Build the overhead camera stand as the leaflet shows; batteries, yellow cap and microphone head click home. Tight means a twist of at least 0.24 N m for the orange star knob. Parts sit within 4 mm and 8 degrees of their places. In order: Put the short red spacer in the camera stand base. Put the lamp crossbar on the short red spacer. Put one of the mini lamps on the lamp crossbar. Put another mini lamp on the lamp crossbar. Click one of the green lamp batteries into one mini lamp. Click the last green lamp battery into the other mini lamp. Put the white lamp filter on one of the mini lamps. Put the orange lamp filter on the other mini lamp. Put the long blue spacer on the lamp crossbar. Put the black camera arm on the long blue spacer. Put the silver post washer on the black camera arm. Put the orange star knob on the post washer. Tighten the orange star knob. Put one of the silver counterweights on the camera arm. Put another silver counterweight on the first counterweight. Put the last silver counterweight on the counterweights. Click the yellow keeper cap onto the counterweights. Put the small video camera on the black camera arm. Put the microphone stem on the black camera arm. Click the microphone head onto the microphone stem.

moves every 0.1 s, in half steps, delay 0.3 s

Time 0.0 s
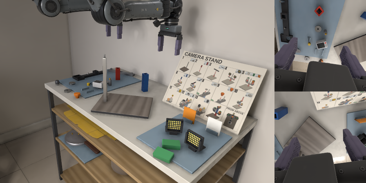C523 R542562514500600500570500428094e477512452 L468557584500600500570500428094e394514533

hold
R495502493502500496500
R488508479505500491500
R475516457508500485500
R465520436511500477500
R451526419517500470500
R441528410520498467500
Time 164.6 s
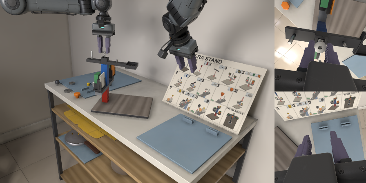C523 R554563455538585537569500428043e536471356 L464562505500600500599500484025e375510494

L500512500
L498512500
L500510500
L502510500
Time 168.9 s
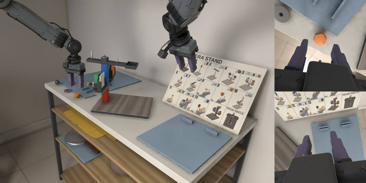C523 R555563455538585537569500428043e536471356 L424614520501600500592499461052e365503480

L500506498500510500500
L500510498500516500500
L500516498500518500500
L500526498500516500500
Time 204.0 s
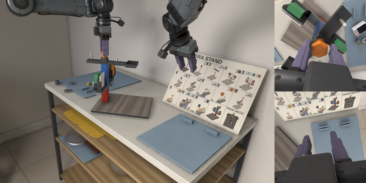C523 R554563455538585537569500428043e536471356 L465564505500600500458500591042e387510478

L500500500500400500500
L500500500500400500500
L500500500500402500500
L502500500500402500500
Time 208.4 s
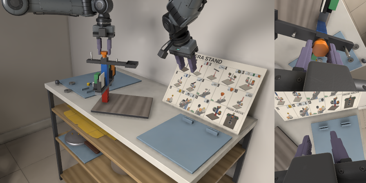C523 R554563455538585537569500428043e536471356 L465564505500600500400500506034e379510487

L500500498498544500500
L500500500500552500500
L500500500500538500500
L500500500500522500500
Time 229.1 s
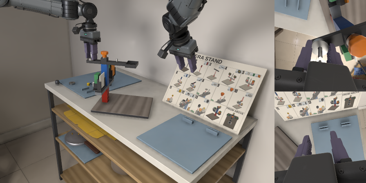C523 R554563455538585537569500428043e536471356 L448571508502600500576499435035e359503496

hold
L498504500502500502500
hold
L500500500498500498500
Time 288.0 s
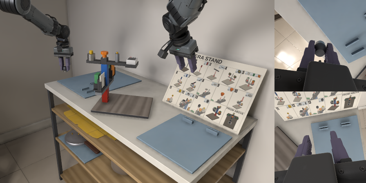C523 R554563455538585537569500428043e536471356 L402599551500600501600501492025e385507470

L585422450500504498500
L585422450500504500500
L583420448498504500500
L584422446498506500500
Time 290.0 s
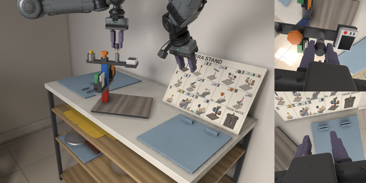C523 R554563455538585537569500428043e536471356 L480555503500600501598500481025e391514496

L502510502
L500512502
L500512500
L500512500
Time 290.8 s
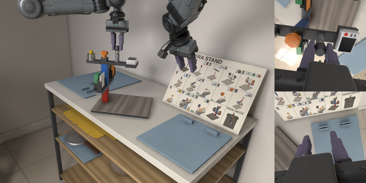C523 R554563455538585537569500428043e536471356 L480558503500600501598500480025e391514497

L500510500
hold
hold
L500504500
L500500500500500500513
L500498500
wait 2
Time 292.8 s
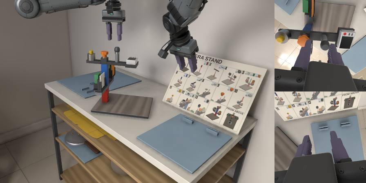C523 R555563455538585537569500428043e536470356 L475546509505600506596497472038e387513497

L459480551513516490500
L472486535509512495500
L481492524506508497500
L491496511504504498500
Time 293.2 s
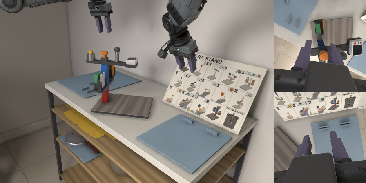C523 R554563455538585537569500428043e536470356 L464541523515598516590493457038e369508498

hold
hold
hold
hold
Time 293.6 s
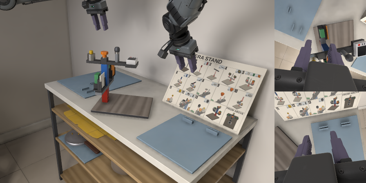C523 R554563455538585537569500428043e536470356 L459539529520596520586492450038e363505496

hold
hold
hold
hold
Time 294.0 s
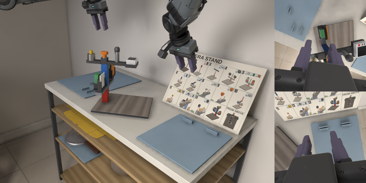C523 R554563455538585537569500428043e536471356 L459539529520596520587492450038e363505497

hold
hold
hold
hold
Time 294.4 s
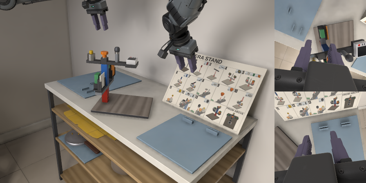C523 R554563455538585537569500428043e536471356 L459539529520596520587492450038e363505497

done
